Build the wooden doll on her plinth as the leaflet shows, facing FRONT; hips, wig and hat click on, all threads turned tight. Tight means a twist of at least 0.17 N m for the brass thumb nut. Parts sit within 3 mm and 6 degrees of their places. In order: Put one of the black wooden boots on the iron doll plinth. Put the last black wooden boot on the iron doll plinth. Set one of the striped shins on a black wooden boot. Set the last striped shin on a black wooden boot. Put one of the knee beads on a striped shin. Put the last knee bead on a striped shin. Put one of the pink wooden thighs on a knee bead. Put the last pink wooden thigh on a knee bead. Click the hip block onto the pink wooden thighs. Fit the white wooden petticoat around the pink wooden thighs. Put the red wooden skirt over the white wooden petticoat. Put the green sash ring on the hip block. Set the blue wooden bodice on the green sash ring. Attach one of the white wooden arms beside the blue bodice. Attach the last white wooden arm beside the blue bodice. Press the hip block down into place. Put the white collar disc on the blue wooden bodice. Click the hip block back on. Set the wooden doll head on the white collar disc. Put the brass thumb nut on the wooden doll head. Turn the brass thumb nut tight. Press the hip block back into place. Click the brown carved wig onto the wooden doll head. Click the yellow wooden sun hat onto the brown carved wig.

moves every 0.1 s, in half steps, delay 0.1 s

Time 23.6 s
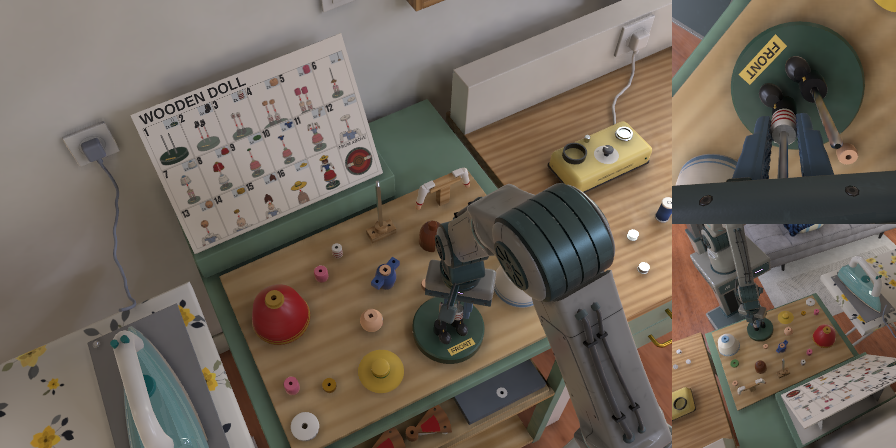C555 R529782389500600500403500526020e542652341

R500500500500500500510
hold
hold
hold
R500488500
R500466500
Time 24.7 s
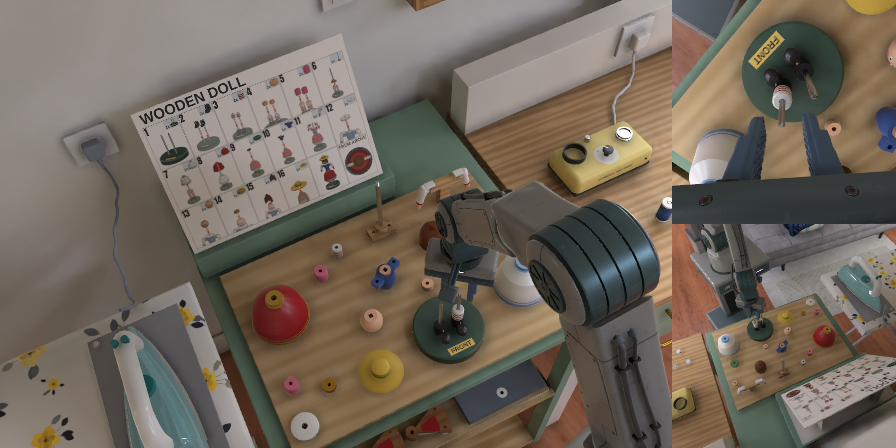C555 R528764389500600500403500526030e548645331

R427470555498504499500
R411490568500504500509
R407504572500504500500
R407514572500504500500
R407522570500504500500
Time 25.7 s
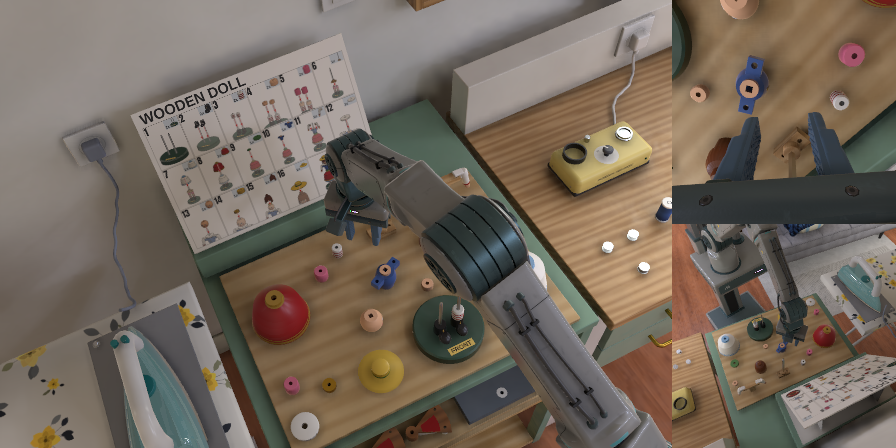C555 R486767422501600499405501532039e524669351

R433574553
R449576541
R470566524501502503500
R489542510
R498520504
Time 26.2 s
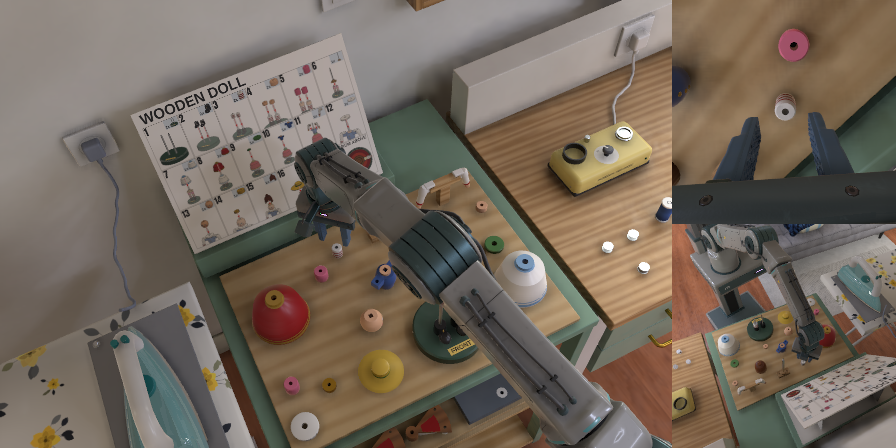C555 R472784432500600499406500534039e515691362

hold
hold
hold
R501518498
R503536499
R503546499
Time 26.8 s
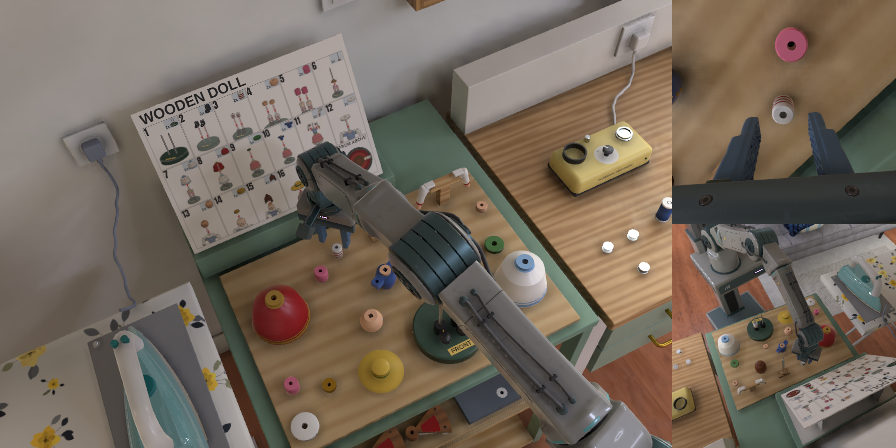C555 R472786432499600500406499534039e515693363

R502540501
R500524500
R500510500
hold
R500500500501500498477
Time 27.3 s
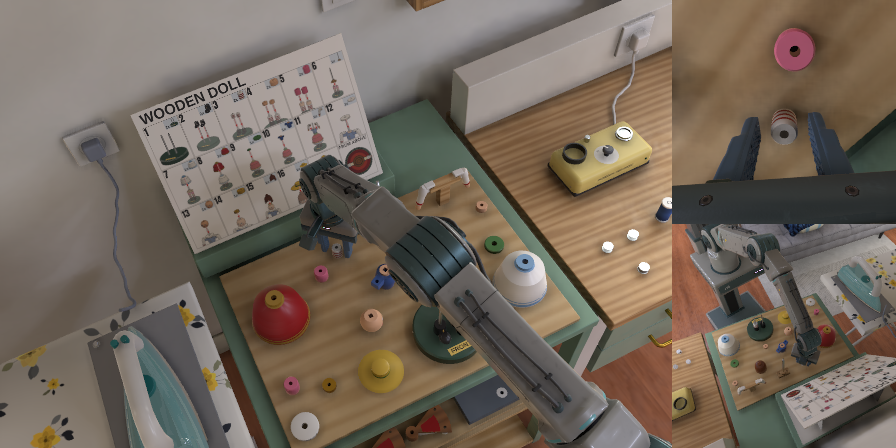C555 R473794432500600500406500534039e514697365

hold
hold
hold
hold
hold
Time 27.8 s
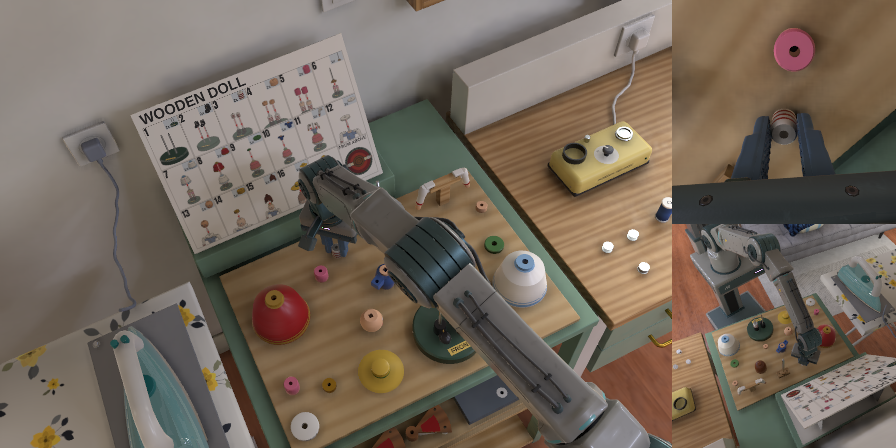C555 R472794432500600500406500534020e513698364

R500496500
R503476499
R504452495500500500495
R516422483
R531406470500502500500
R548404456
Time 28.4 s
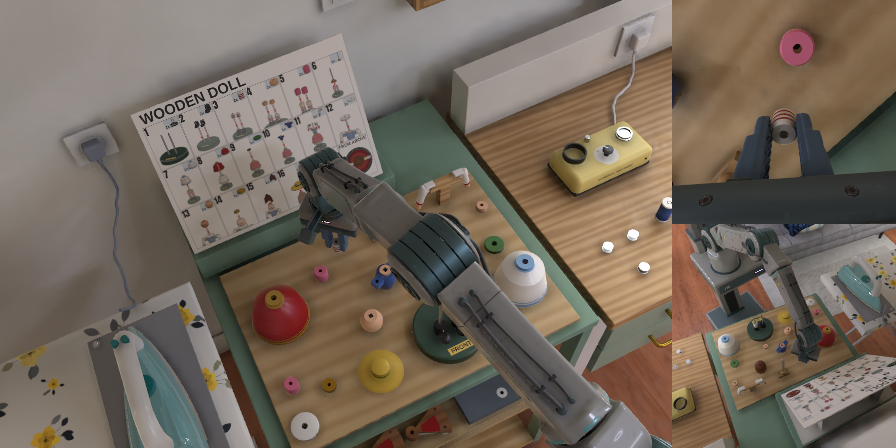C555 R474786431500600500406500534020e515691362

R560414444498504499500
R567426433498504499500
R573434430498504499500
R577442425498504499500
R580450424498504499500
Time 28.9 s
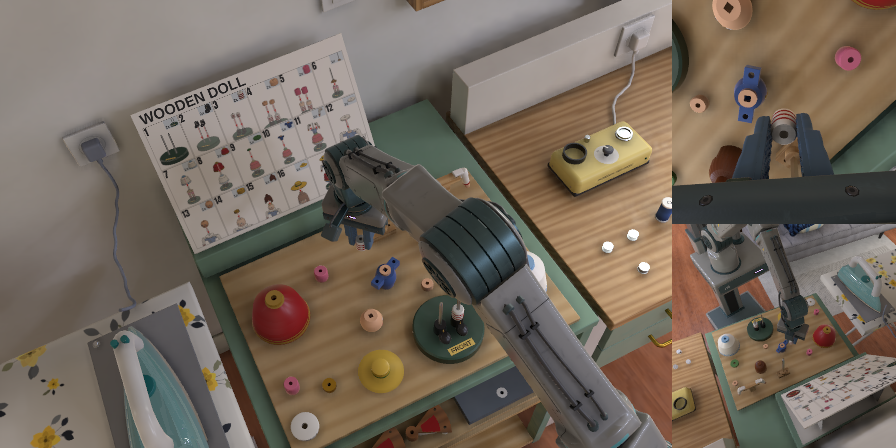C555 R488765416500600500407500537020e525665348

R581460420498504499500
R584468419498504499500
R586478420499506497500
R581488422
R563502438
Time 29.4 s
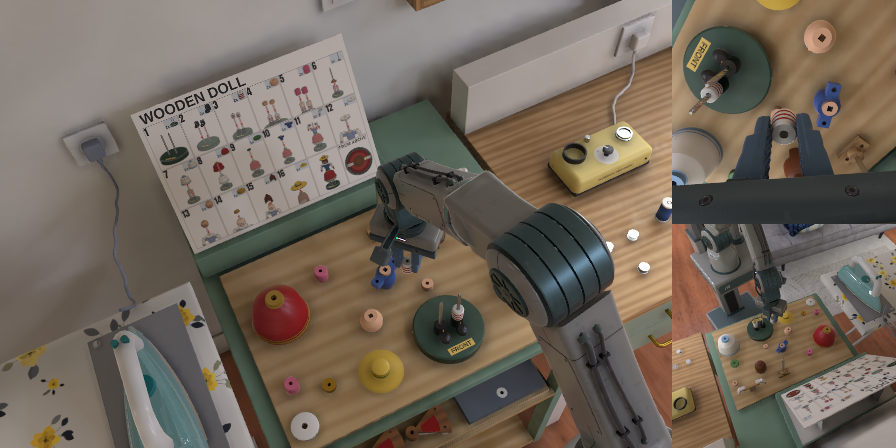C555 R509755397500600500409500541020e541648331

R543512458500502500500
R522518479
R510514491
R503508499
hold
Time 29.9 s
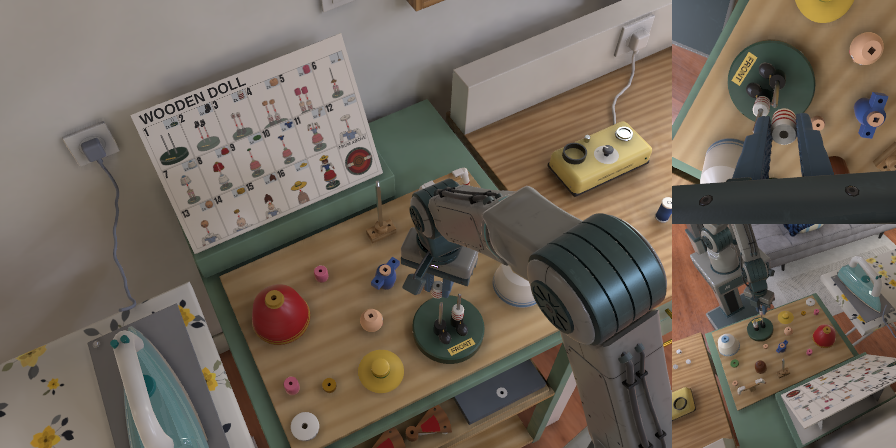C555 R519758387500600500409500542020e547643326

hold
hold
R506510492
R509522484
R508528488
R502528495
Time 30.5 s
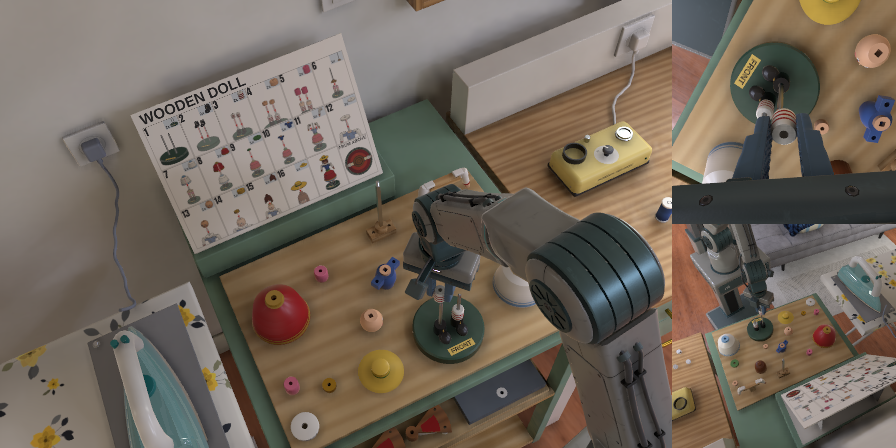C555 R520760385500600500409500542020e547643326

R500532500
R501540498
R500550500
R500558500
R500560500e467526531
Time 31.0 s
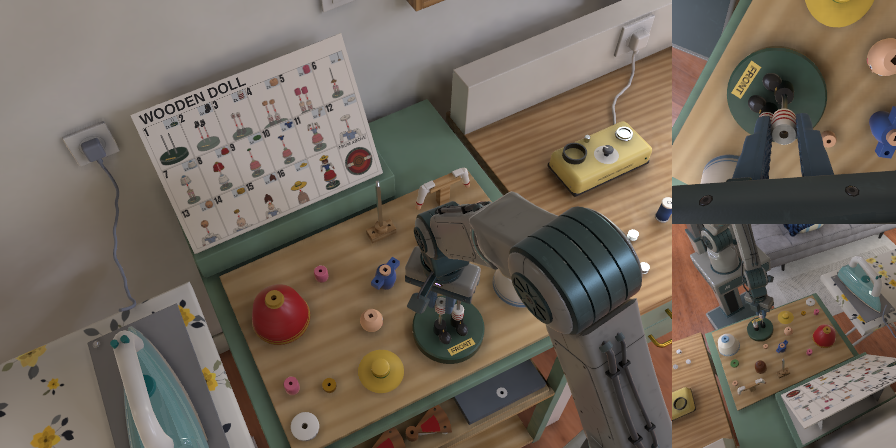C555 R520769385500600500409500542020e543646330

R501558498
R501544498
R501528498
R500512500
hold
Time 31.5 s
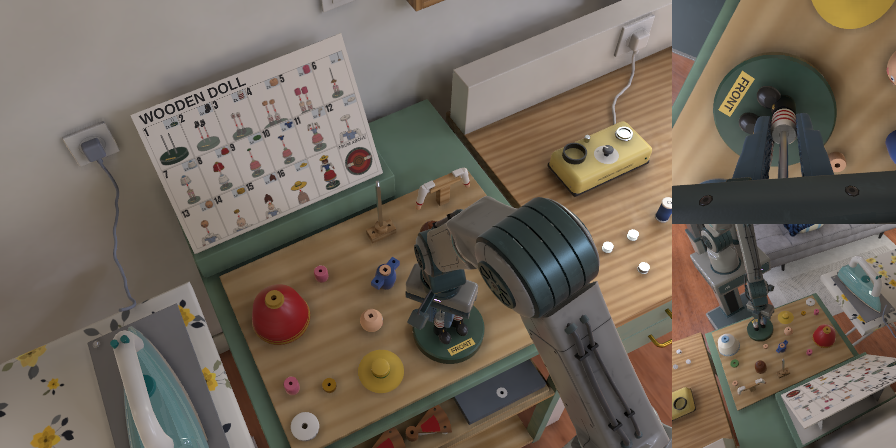C555 R520782385500600500409500542020e537652337

R500500500
hold
hold
R500500500500500500510
hold
hold
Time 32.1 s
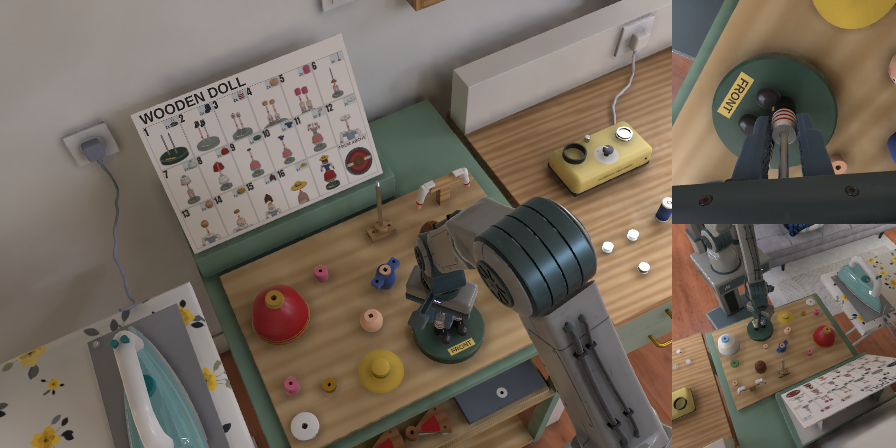C555 R520782385500600500409500542030e537652337

hold
R500486500
R500466500
R500438500
R500414500
R500410509
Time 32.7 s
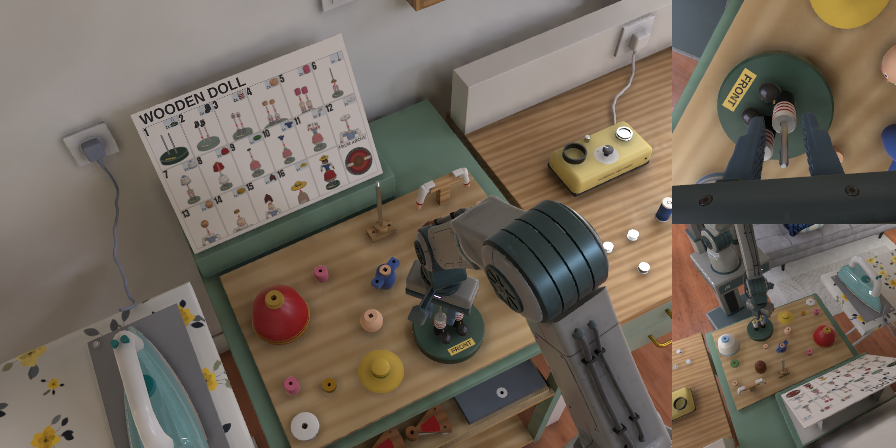C555 R520776385500600500409500542030e539649333

R498428523500498500500
R494464548498496499512
R487502578498492499500
R485540592498492499500
R486568590500492500500
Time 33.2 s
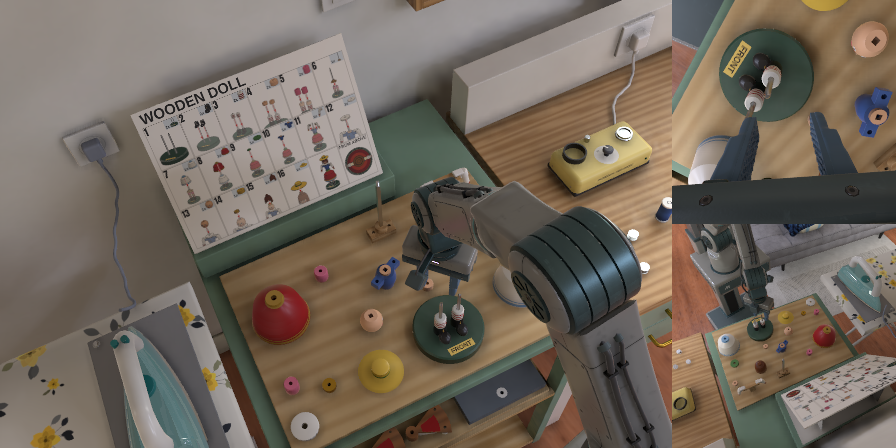C555 R519762393500600500408500540042e543647331

R490586572500494500500
R492598553502494501500
R495594535
R497574516
R498544504
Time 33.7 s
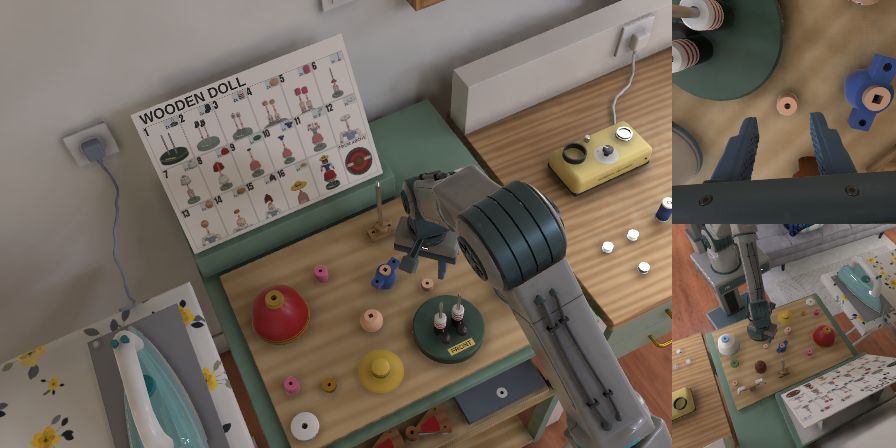C555 R517783410501600499406501535042e533662351

R500520500
hold
hold
hold
R500516500
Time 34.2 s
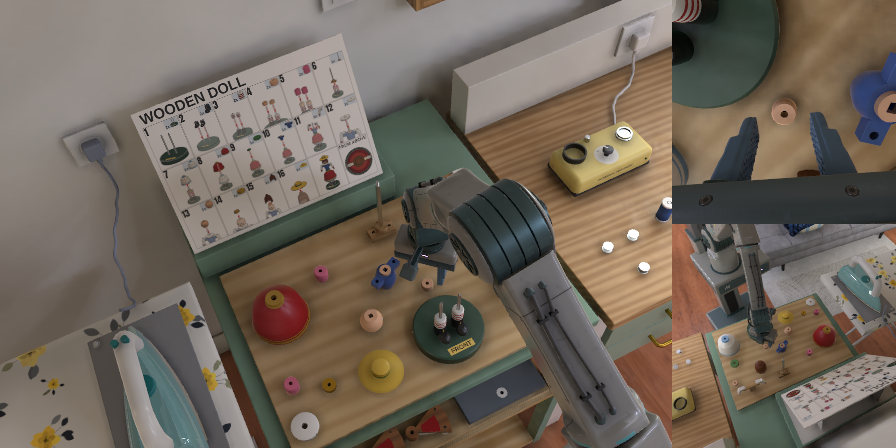C555 R517789411500600500406500535042e532666354

R500534500
R500542500
R499536497
R499522497499498502500
hold
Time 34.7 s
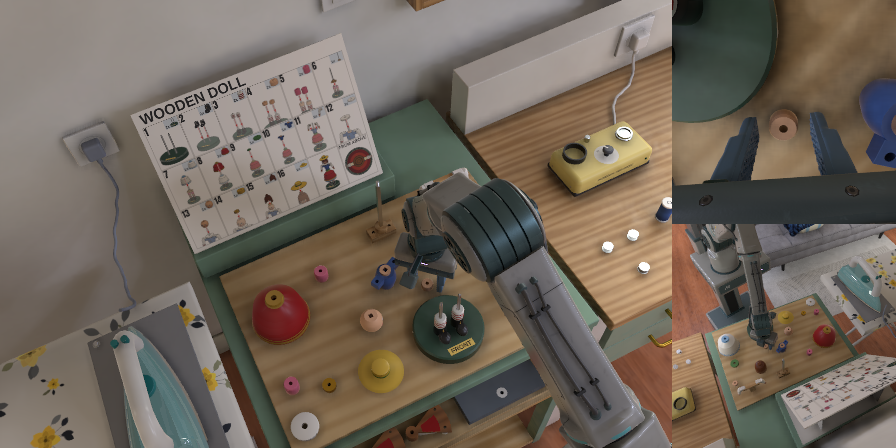C555 R516796411500600500406500535042e531669357

R501500503500500500500
hold
R500500500500500500477
hold
hold
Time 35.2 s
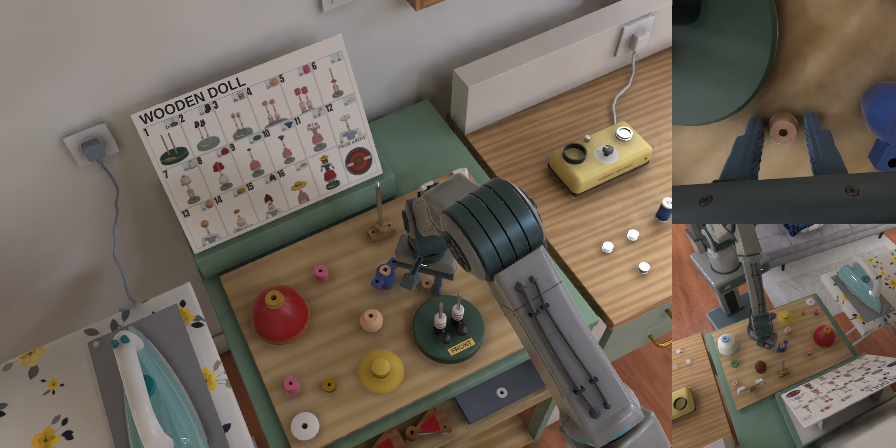C555 R516797411500600499406500534023e531670358

hold
R500488500
R501466498500500500495
R503436493
R509410484500498500500
R515394472500496500500
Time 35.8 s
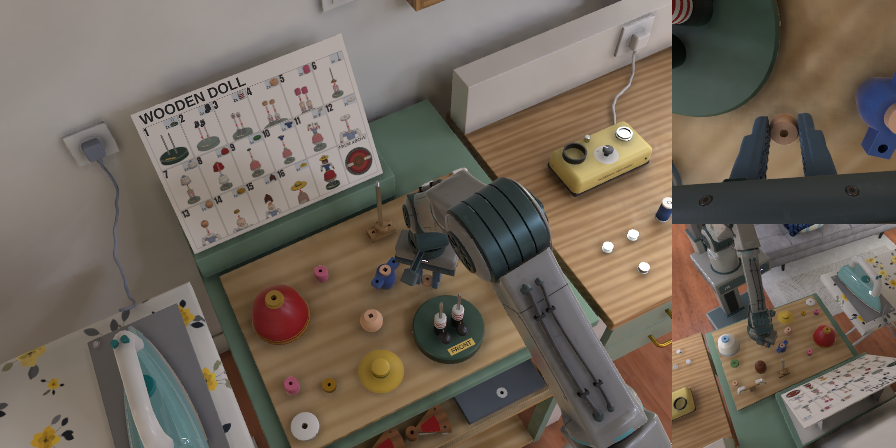C555 R517791410500600500406500534023e532666355

R524394456500494500500
R530404443498494499500
R533414436499492497500
R534434438499492497500
R527458449500492500500
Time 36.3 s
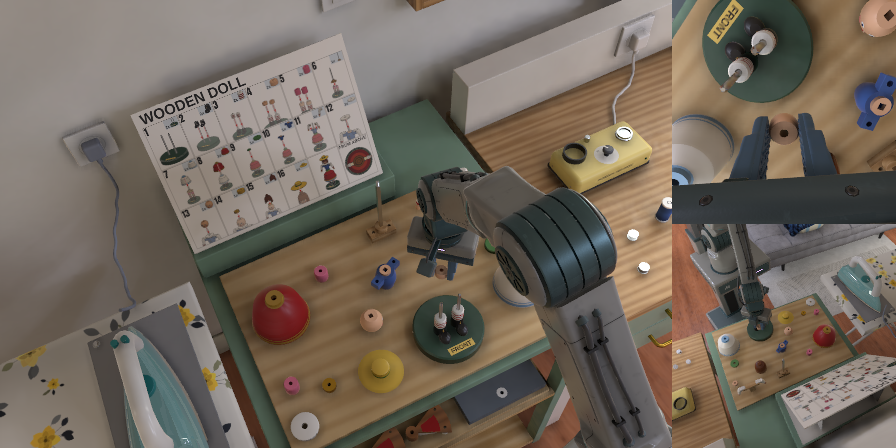C555 R523766399500600500404500530023e543649337

R520482465
R511498481498498499500
R504504491
hold
hold
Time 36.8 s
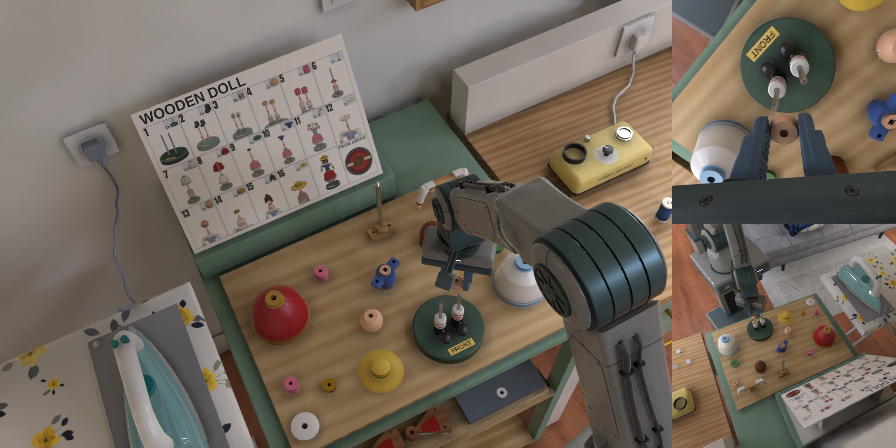C555 R527761391500600499403500526023e549644329

hold
R504510491
R510520483
R509526484
R504526495
R500532500
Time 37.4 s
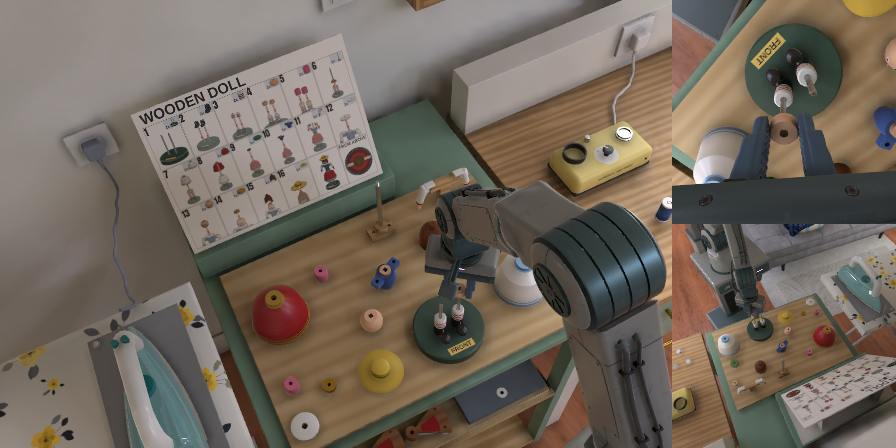C555 R528763389500600499403500526023e549644329

R500538500
R501546498
R500552500
R500544500
R500528500
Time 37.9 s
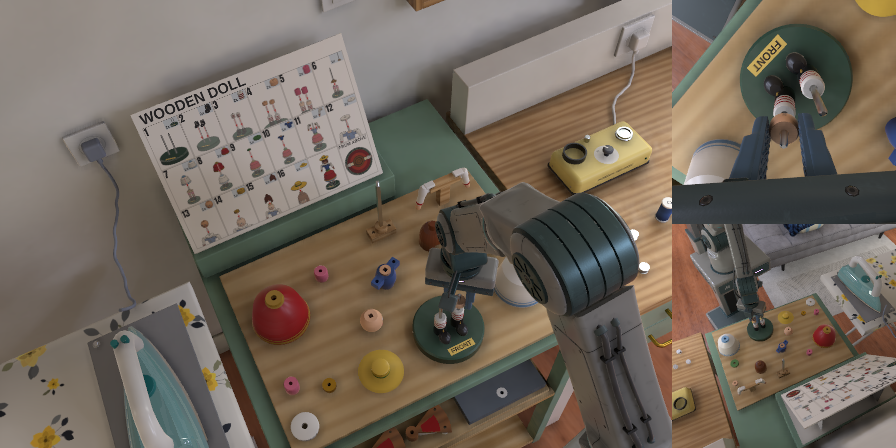C555 R529774388500600499403500526023e544648336

hold
R501504498
hold
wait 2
R500500500500500500510
hold
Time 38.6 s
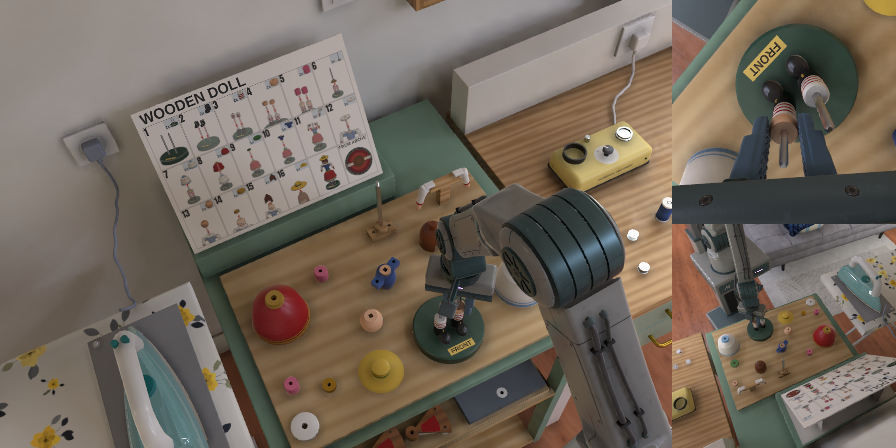C555 R529778388500600500403500526023e543650338

hold
hold
R500488500
R500466500
R499442502
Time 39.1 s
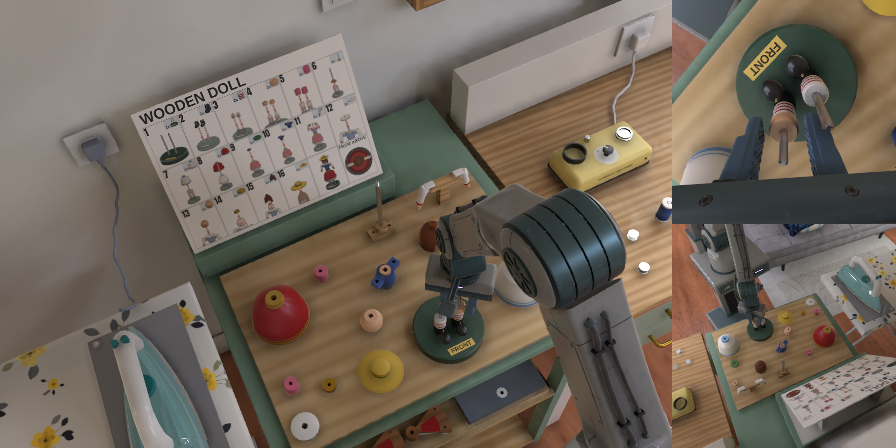C555 R528777388500600500403500526033e543649338

R501422503
R505422518500490500500
R513436545500476500500
R521462575500462500500
R527486597500450500500
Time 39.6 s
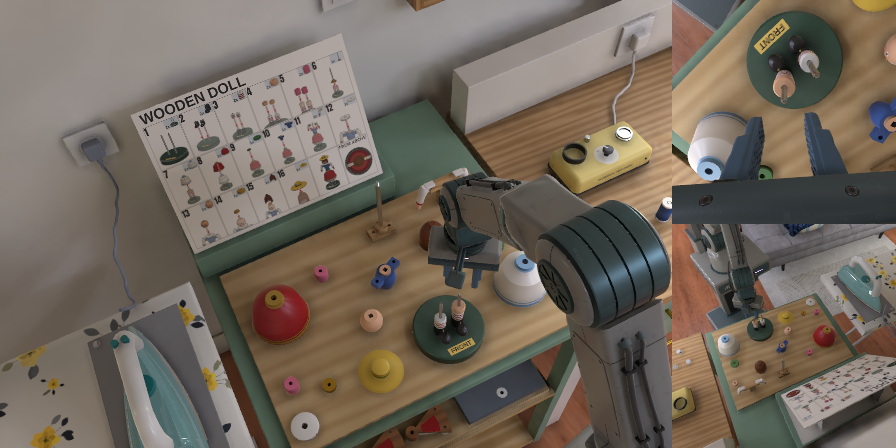C555 R530760394500600500401500516033e550644330

R529502607499444502509
R530514610499444502500
R530524610500444500500
R530530605500444500500
R530536605500444500500
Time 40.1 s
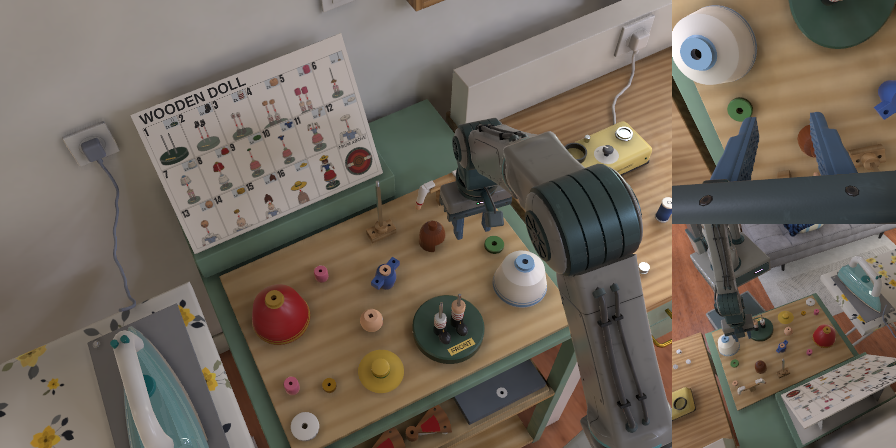C555 R538762421500600499405500468042e551652348

R531542603502446501500
R528550600502448501500
R526558595502450501500
R524568585502454501500
R522578573502462501500
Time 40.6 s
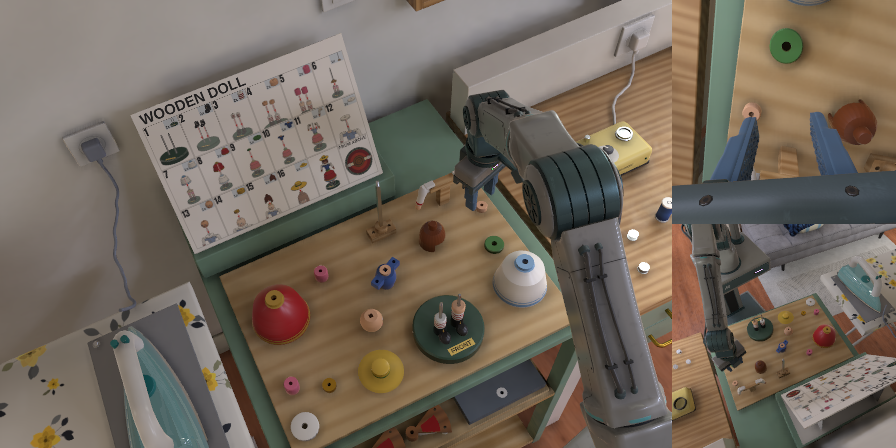C555 R544772444500600499426500432042e555669369

R515576555502472501500
R506564531502484501500
R501540512
R499518502500498500500
hold
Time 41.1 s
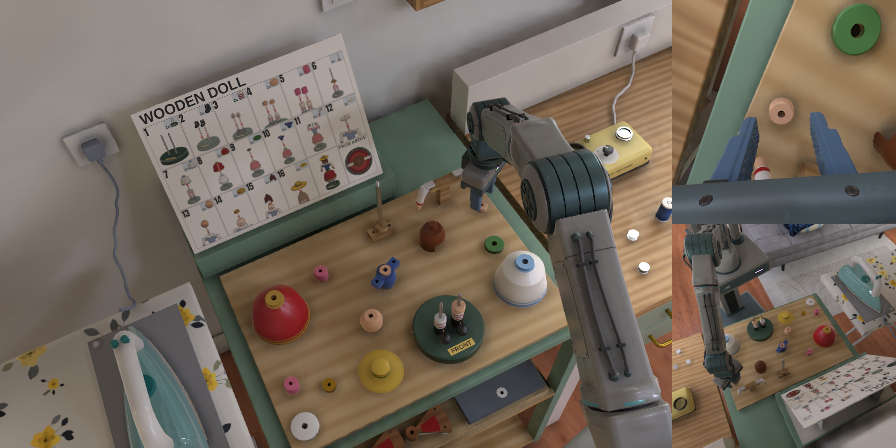C555 R548789455500600500442500418042e558685381

hold
hold
R503514499
R504532502
R502540501
R500534500502500501500
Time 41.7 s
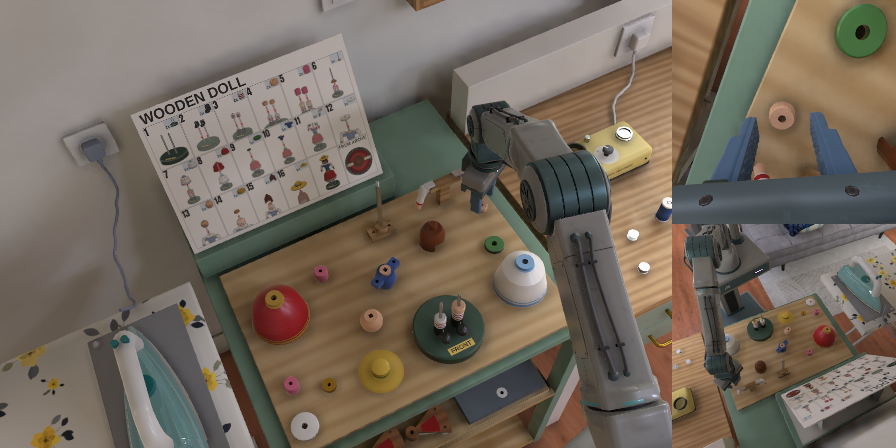C555 R548792455500600499443499418042e558687382

R501520498
hold
hold
R500500500500500500477
hold
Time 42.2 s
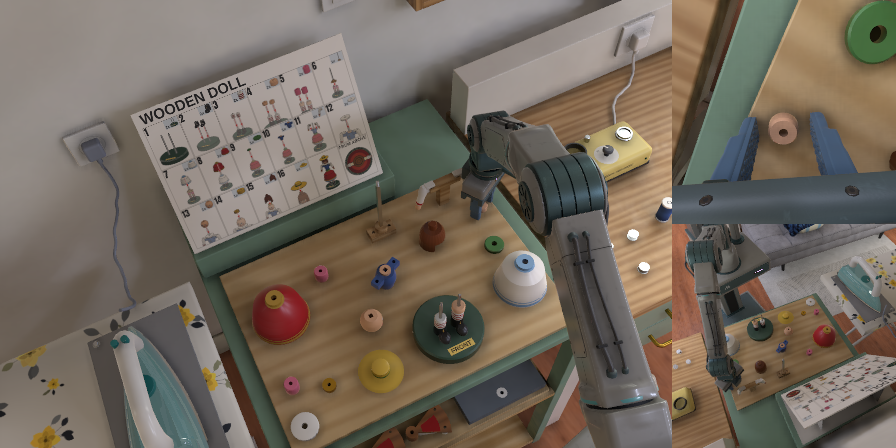C555 R548797456500600500443500418042e559690383

hold
hold
R498496499
R498476499500500500495
R498452495
R492424479500496500500
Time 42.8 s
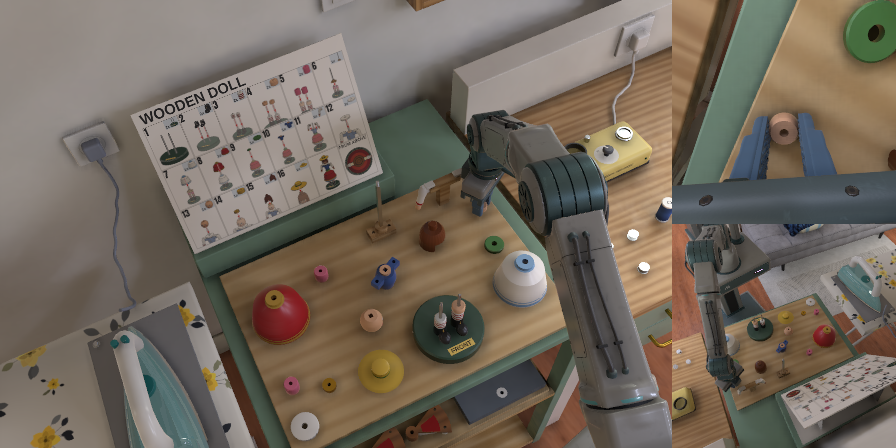C555 R548795456500600500443500418023e558689383

R483410460500492500500
R474406440500486500500
R469416427498484499500e486416433
R463428416498482499500
R460438408498480499500
